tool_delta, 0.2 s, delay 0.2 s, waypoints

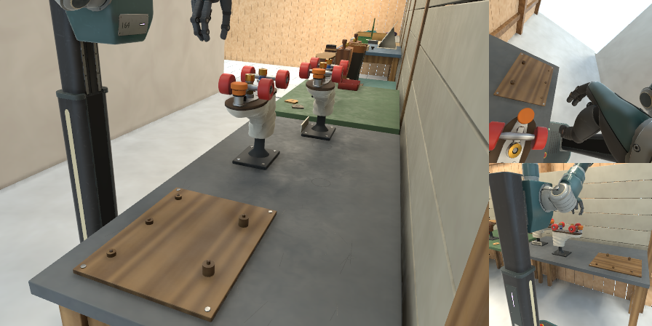R -70 70 936, 1 100 0, -63 1 -77, 51, tips 14 14 124, 23 80 126, 6 80 125, -10 40 66, -22 39 60. Base. Camera 1199, 2 40 92, 100 -5 0

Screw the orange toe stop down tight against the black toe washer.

done
